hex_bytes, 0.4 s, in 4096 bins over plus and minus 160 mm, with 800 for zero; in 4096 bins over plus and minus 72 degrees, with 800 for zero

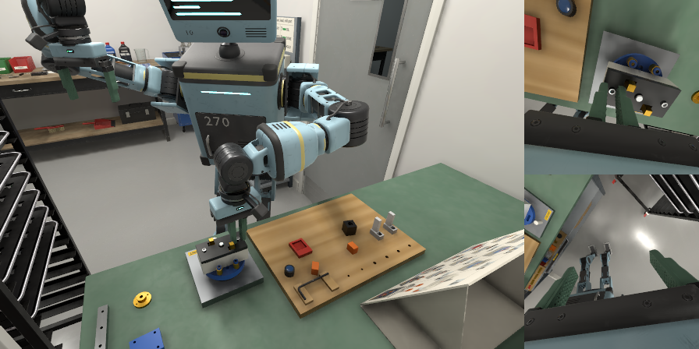R -428 194 693, 0 100 0, -98 0 19, 110. L -62 489 496, 0 100 0, -88 0 -48, 14. Base. Camera 603, 0 53 85, 100 0 0

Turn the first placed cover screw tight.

8008008008008008000008008008008017FF2B1DFF800800800
